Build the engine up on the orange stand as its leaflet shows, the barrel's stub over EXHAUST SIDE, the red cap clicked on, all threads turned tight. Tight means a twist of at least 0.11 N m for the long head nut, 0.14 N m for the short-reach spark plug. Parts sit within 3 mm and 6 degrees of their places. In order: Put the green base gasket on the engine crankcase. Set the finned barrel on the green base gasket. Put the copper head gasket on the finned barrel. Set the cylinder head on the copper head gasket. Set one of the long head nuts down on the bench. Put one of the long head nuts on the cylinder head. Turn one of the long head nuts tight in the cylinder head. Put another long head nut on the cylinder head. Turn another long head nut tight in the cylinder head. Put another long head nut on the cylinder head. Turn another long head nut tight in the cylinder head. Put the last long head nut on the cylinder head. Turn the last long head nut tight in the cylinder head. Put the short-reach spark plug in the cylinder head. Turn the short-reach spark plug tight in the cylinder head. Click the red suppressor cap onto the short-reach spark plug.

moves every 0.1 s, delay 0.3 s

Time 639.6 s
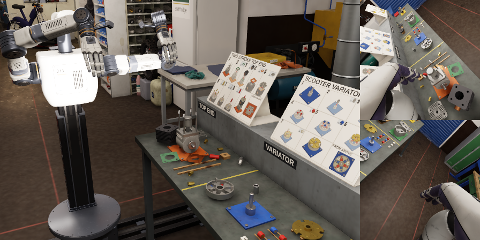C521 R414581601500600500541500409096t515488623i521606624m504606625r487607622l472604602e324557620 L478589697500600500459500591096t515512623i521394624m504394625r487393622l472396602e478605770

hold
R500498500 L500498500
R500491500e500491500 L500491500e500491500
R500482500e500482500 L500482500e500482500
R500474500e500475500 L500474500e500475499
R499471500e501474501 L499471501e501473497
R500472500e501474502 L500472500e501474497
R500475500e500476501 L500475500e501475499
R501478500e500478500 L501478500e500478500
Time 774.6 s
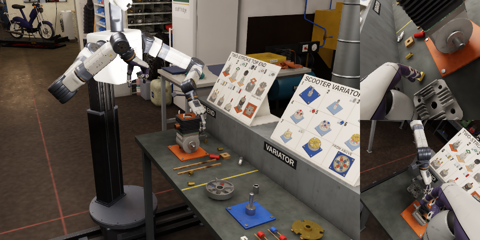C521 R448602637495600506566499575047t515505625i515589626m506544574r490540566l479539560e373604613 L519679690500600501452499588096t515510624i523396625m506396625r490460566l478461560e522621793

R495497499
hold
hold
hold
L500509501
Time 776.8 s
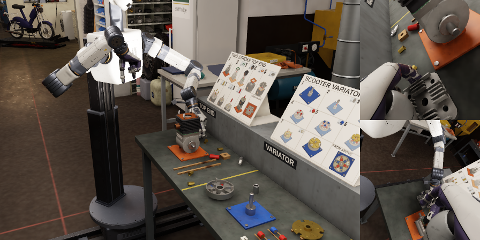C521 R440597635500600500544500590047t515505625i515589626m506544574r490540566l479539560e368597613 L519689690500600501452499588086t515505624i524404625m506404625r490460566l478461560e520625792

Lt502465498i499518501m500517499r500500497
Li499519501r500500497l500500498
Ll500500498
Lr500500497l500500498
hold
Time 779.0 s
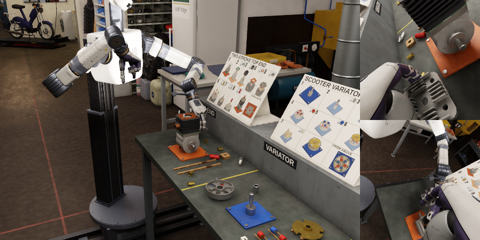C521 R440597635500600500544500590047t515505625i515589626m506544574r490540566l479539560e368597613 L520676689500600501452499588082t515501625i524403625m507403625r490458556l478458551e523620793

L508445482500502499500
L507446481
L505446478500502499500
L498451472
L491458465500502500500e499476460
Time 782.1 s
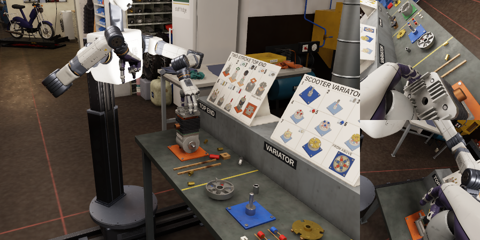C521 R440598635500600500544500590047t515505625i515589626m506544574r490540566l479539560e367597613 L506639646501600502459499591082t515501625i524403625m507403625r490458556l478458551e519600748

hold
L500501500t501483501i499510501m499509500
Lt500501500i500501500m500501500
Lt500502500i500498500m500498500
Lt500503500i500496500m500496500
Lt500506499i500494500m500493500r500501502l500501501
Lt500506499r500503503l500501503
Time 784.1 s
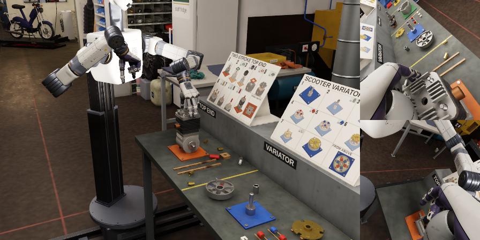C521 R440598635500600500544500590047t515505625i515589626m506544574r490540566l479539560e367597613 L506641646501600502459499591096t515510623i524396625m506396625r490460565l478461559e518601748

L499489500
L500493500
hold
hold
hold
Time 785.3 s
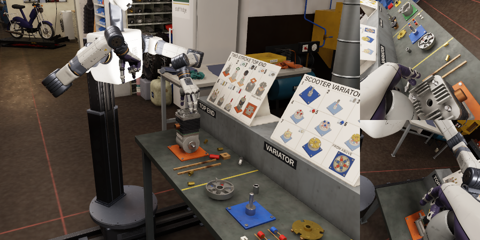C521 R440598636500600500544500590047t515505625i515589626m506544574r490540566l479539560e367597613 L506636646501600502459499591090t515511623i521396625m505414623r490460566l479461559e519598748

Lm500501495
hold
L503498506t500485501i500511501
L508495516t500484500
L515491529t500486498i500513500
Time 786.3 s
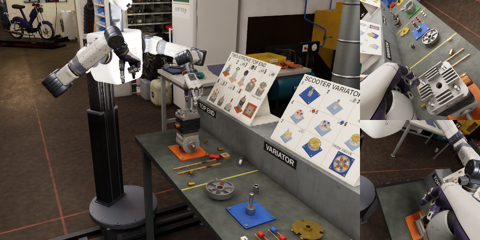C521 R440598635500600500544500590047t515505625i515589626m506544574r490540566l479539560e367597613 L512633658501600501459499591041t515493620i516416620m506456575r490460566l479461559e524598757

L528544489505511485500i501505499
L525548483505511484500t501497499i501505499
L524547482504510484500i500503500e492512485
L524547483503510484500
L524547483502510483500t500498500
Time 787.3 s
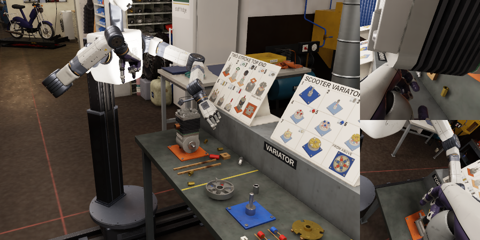C521 R440598636500600500544500590047t515505625i515589626m506544574r490540566l479539560e368597613 L541669655547588507488499599016t517475606i517433608m506457575r490460566l479461559e521608757

L511523492499506492500e489509489
Le495503493
L501503498
hold
L500500500500500499500
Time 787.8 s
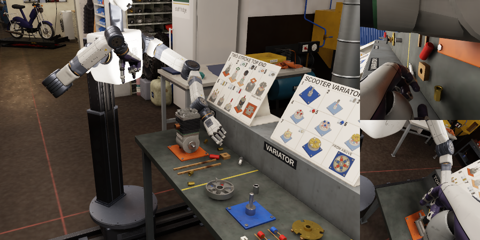C521 R440598635500600500544500590047t515505625i515589626m506544574r490540566l479539560e368597613 L550685649564577500500499600013t517473607i518433608m506457575r490460566l479461559e513617750

hold
hold
L500509500
L500518499
L500522499
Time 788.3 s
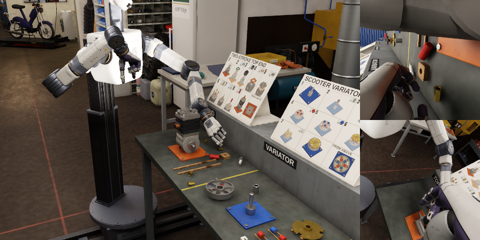C521 R440598636500600500544500590047t515505625i515589626m506544574r490540566l479539560e368597613 L550686649565576500501499600013t517473607i518433608m506457575r490460566l479461559e513617749

L500518499
L499515500
L500512500
L500508500
hold
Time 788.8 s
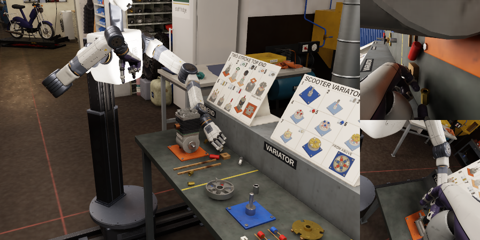C521 R440598635500600500544500590047t515505625i515589626m506544574r490540566l479539560e368597613 L550693648565576500501499600013t517473607i518433608m506457575r490460566l479461559e509621747

hold
hold
Lt500495500i500505500
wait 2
Lt501498500i501505500
hold
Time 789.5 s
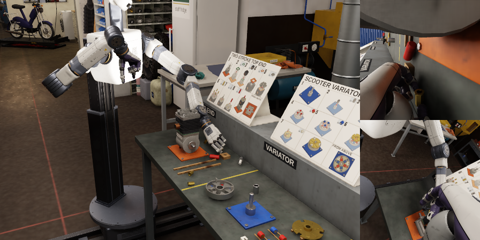C521 R440598636500600500544500590047t515505625i515589626m506544574r490540566l479539560e368597613 L550695648565576500501500600012t517472606i517433608m506457575r490460566l479461559e508622746

Lt501503500i501505500
Lt500504500i500505500
Li500505500
Li500505500
hold
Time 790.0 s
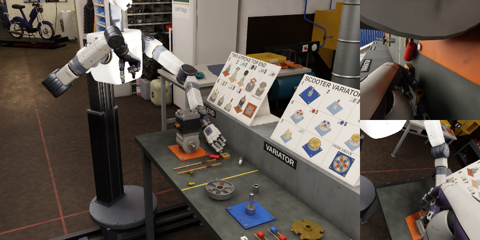C521 R440598636500600500544500590047t515505625i515589626m506544574r490540566l479539560e368597613 L550695648565576500501500600005t517468606i518439608m506457575r490460566l479461559e508622746

Li500505500
Lt500499500i500501500
Lt500496499i500502499m500500498r500499499l500500499
Lt501495498i501502498m500500497r500500497l500500497
Li501504498m500500497
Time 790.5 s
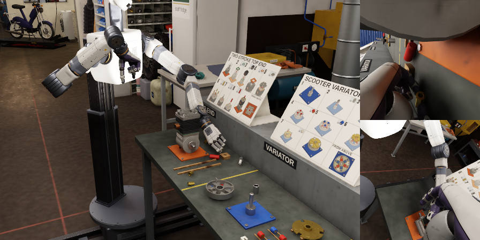C521 R440598636500600500544500590047t515505625i515589626m506544574r490540566l479539560e368597613 L550695648565576500501500600007t517472607i519443608m506457575r490460566l479461559e508622746

Lm500500497r500500497
Li500504499m500500497r500500497l501499498
Lm500500497l501499498
Lm500500497r500500497l500499498
L501501501
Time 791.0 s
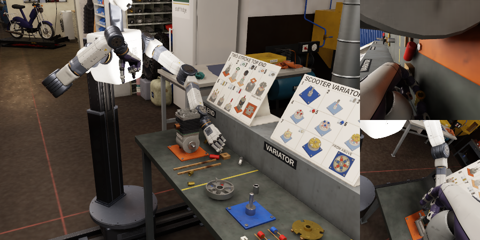C521 R440598636500600500544500590047t515505625i515589626m506544574r490540566l479539560e368597613 L550695648565576500501500600003t518468606i519443607m506457571r491460563l479461557e508622746

L501497501m500500497r499499498l500500498
L501493501
L500488501t500499500m500499498l500499498
L500485500t499500500i500503499m500499500r500499500l500499500
L500480500m500500501r500499501l500500501
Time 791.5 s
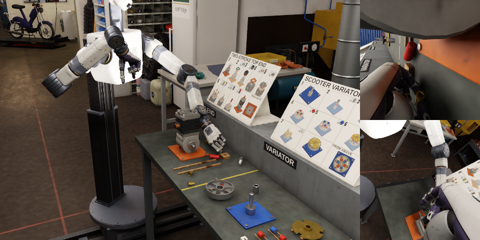C521 R440598635500600500544500590047t515505625i515589626m506544574r490540566l479539560e368597613 L550695648565576500501499600003t518468606i519444607m506457566r490459559l479460553e508622746

L500477500m500500502
L500483500r500500501l501501501
hold
hold
hold
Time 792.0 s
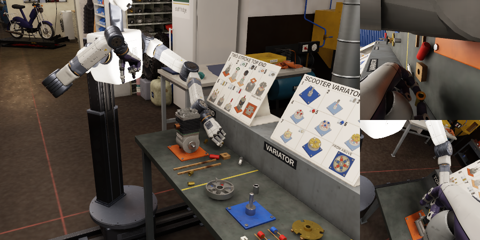C521 R440598635500600500544500590047t515505625i515589626m506544574r490540566l479539560e368597613 L550686648565576500501500600004t517469606i519444608m506456567r490458559l478459554e512618749

L497494511500504500500e513492516
L494488524500509500500
L487483537500514500500
L476484543500517501500
L465487542500519501500t501499499m500500501r500500501l500500501
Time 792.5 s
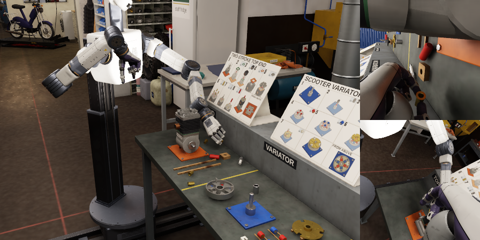C521 R440598635500600500544500590047t515505625i515589626m506544574r490540566l479539560e368597613 L549684650565576498504499600004t517469606i519444608m506456567r490459560l479460554e514617750

L456493537500520501500t501498499i501504498
L450497530500520501500t501497499m500500499r500500499l500500499e510491536
L448500526501520501500i501505498r500499498
L447504524501520500500m500500498l500499498
L446508521500519500500r500499498
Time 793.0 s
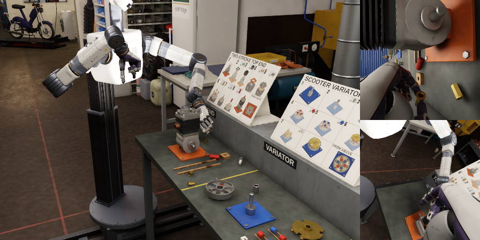C521 R440597636500600500544500590047t515505625i515589626m506544574r490540566l479539560e368597613 L535678668561576479532500595003t518469606i519444608m506456568r490459560l479460555e525611775

L445512518500519501500m500500498
L447514513500519501500m500500499
L448517509501519500500i501504498r500500501
L448520507501519500500t499500499m500500502l501501501
L452520504500518500500r500501502
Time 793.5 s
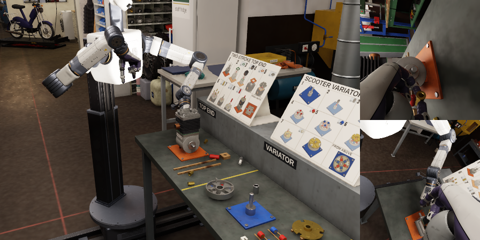C521 R440597636500600500544500590047t515505625i515589626m506544574r490540566l479539560e368597613 L509681678551576461561500579003t518468607i519444608m506456565r490458558l478459553e527611785

L459519503500515501500i500504498m500500502l500501502
L472517502500510501500t500499499m500500502l500500501
L485515502500506501500
L494515501
L498513501
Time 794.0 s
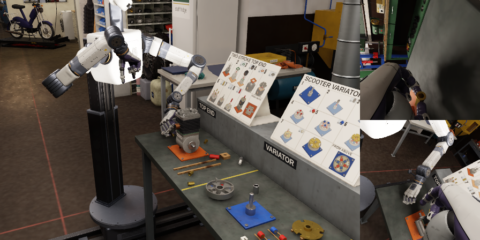C521 R440598635500600500544500590047t515505625i515589626m506544574r490540566l479539560e368597613 L485690680538576448581500559003t517469607i519444608m506456567r490459560l479460554e525616782

L500508500
hold
L500502500
hold
hold
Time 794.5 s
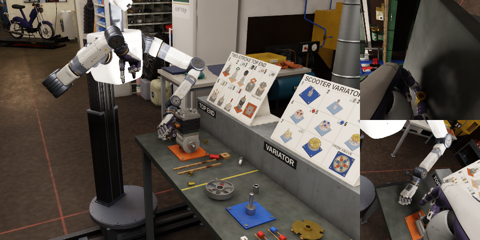C521 R440597636500600500544500590047t515505625i515589626m506544574r490540566l479539560e368597613 L483695680536577447583500556003t517469607i519444608m506456568r490459560l478460554e523620781

Li500502499
Lt500500501i500501500
Lt500503500i500498500
Lt500505501i500496500
Lt499509500i498487500m500500502r500500502l500500501
Lt500508500i498486500r500501503l500500502
Lt500508500i498486500m500500505r500501505
Li499491500r500501503l500500502
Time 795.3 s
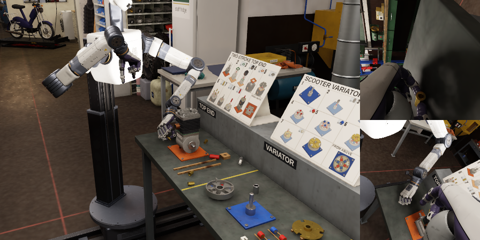C521 R440598636500600500544500590047t515505625i515589626m506544574r490540566l479539560e368597613 L483695680536577447583500556006t517471607i519443607m506456568r490459560l478460554e523620781

Lt501500500i500500501m500500504r500500503l501501504
Lt501495499i501506499m500501500r499500500l501501502
Lt501494499i501508499m500500497r500500497l501500498
L501501500r500500497l500500497
Lm500500497r500500497
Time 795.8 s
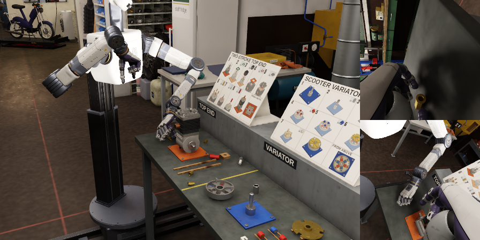C521 R440598636500600500544500590047t515505625i515589626m506544574r490540566l479539560e368597613 L483695680536577447583500556023t516480606i517427607m506456573r490460565l478460557e523620781

Lm500500497r500500497l500500498
Lt500499500i500502500m500500497l501499498
Lt500498500m500500497r500499497l501499498
L500494500i500500501m500500497l500499498
L500483500i500499501m500500499r500498499l500500499e506485497
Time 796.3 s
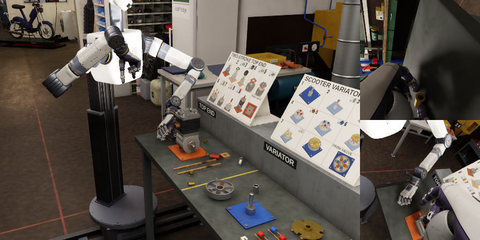C521 R440598636500600500544500590047t515505625i515589626m506544574r490540566l479539560e368597613 L483696680536577447583500556013t517474605i518435606m506456569r490460561l479461556e523620781

L500474499t500502501i499496501m500500506r500501504l500501503
L501473499r500501504
L500481500m500500506
L500490500m500500503r500500502l500500502
Lr500500502
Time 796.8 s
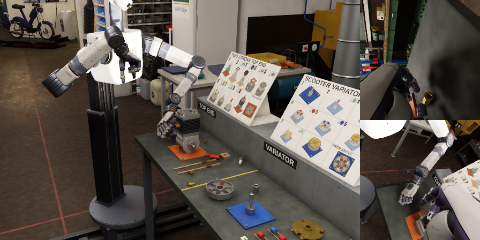C521 R440597636500600500544500590047t515505625i515589626m506544574r490540566l479539560e368597613 L483690680536576447583500556011t517472605i518434607m506457567r490459559l479460554e525615781

Lr500500502l500500502
L500500500r500500502l500500502
Lr500500502
Rt500498500i500503500
Rt500492500i500508500
Rt500487499i500513499
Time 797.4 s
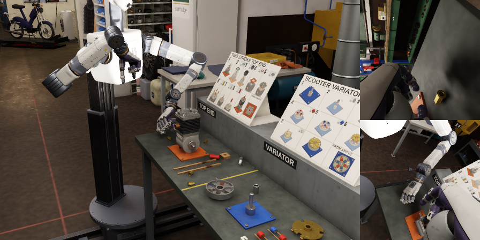C521 R440598635500600500544500590047t515505625i515589626m506544574r490540566l479539560e368597613 L483685680536577447583500556015t517474606i517432607m506457574r490460565l478461559e526612780

Rt500486498i500512498
Rt500490498i500508498
hold
hold
Rt500499500
hold
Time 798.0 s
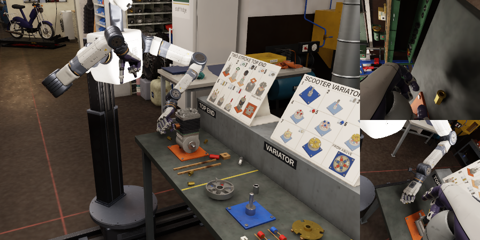C521 R440598635500600500544500590069t515490623i515604624m506544574r490540566l479539560e368597613 L483685680536577447583500556015t517474606i517432607m506457574r490460566l478461559e526612780

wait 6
R506512506501502501500t500515502i500484501 L505488504503496501500
R512525513501504503500t500517500i500482498 L512474509506493504500
R519539520502506504500t500516497i500485495 L519460514508489507500
R523545523503507504500t500510491i501487483 L523453517510486509500
R526549525503507504500t501512484i501489486 L525449518511484510500
R525549526503508504500t501510486i501490490 L525448518511485510500
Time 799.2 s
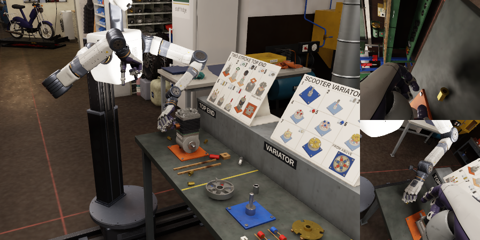C521 R442602638499600501546500589054t515499624i515591625m506544574r490540566l479539560e368598613 L485681682537579451580500560015t517474606i517432607m506457574r490460566l478461559e528607781

R525550526503508504500t501512490i501490497 L525448518510485511500
R525550525503508504500t501510496i501494499 L525449519510485511500e494428515
R525550525503508504500t501507499i501495499 L526449519509484512500e489432518
R525550525503508504500t500502500i500497500 L527448519509484512500e489452527
R525550525504508504500i500497500 L526448519508484513500e491474536
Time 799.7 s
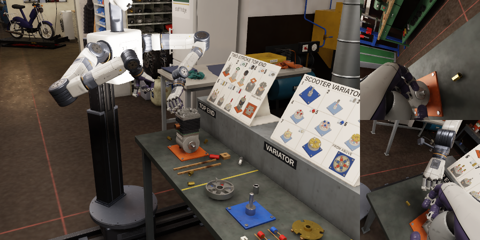C521 R454625650491599506557500582027t516517607i516573608m506544574r490540566l479539560e373609615 L496658691532591473564500577015t517474606i517432607m506457574r490460566l478460559e532578787

R525550526504508504500 L526449520507485514500e492487538
R525550526504508504500t500503500 L527449520506485514500
R525550525503508503500t500501500i500498500 L525451519505485514500
R525550525503508503500t501505499i501494498m500500498r500500498l500500498 L521458516504487512500
R525550525504508503500t500501500i500498500m500499500r500500499l501500500 L516468512503490509500
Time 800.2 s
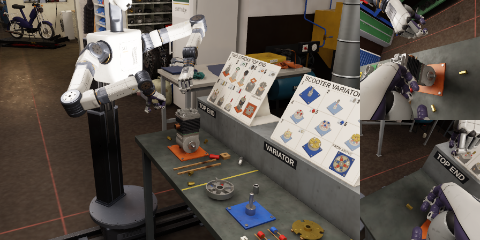C521 R465649662485598514567500574018t516523606i517567608m506544574r490540566l479539560e382623620 L508633701517598492541500591015t517474606i517432607m506457574r490460566l478460559e527557801

R525550525504508503500t501502500i500502500m500500501r500500501 L509482507502495505500
R524549524504507503500r500500501l500500501
R520542520503506502500
R515532515502505502500
R508518508
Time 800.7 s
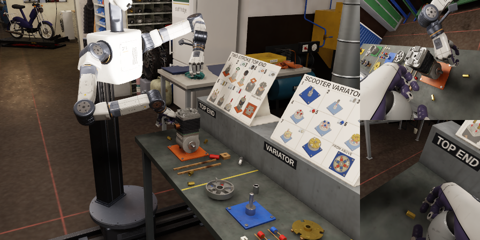C521 R477673675481595523576500564012t517527606i518565607m506543574r490540565l479539559e391637629 L517615709500600500524500597015t517474606i517432607m506457574r490460566l478460559e524556813

R503506503
hold
hold
hold
R501509500
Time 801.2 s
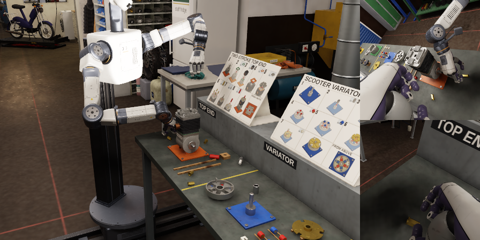C521 R484687681479594527581501559013t518527606i518567607m506544574r490540566l478539560e396643635 L517615709500600500524500597015t517474606i517432607m506457574r490460566l478460559e524556813

R501518500
R500522501501501500500
R500520501
R500516500
R500513500
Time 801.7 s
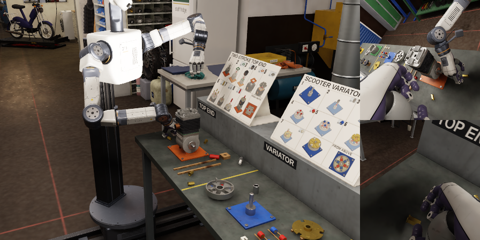C521 R484691681479594527581500559013t518527606i518567607m506544574r490540566l478539560e396644636 L517615709500600500524500597015t517474606i517432607m506457574r490460566l478460559e524556813

hold
R500503500
hold
Rt500505500i500496500
R500501500
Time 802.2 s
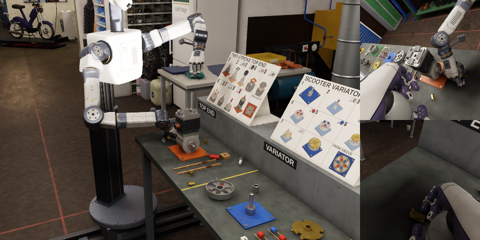C521 R484697682480594528581500559013t518527606i518567607m506544574r490540566l478539560e396646638 L517615709500600500524500597015t517474606i517432607m506457574r490460566l478460559e524556813

Ri500495500
Ri500495500
hold
Rt499497501i500495501
Rt499496500i500495500
Rt500499500i500499500
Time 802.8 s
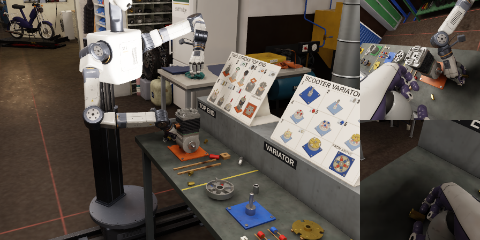C521 R484697681480594528581500558006t518532606i518562607m506544574r490540566l478539560e396646638 L517615709500600500524500597015t517474606i517432607m506457574r490460566l478460559e524556813

Rt500503499i500499498m500500498r500500498l501500498
Rt500504499i500499498m500500497r500500497
Rt500504499i500497499m500500497l501500497
Rm500500497r500500497
Rm500500497r500500497l500500497
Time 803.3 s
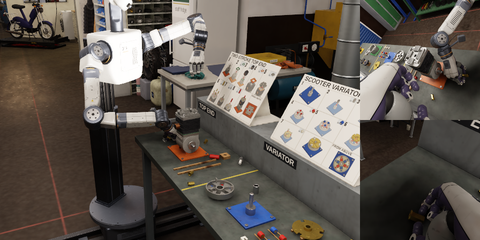C521 R484697682480594528581500559005t518531606i518559607m506544573r490540565l479539559e396646639 L517615709500600500524500597015t517474606i517432607m506457574r490460566l478460559e524556813

Rt500502500i501497499m500500497r500500497
Rt500502499m500500497r500500497l500501498
R500500500m500500497l500501498
R500496500
R500491500m500500497r500501498l500501498
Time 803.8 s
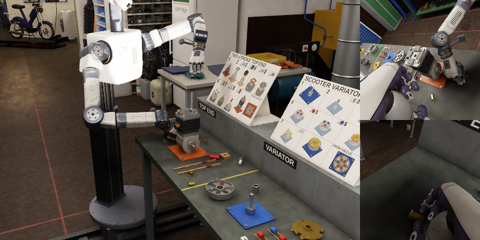C521 R484697681480594528581500558003t518533606i519558607m506544569r490540561l479539555e396646638 L517615709500600500524500597015t517474606i517432607m506457574r490460566l478460559e524556813

R501487500t500501499i500498499m500500499r500501499l500501499
R500485500t500500499r499501500l500501500
R500480500m500500502r499501501l500500502
R500477500r500500502
R501483500m500500502
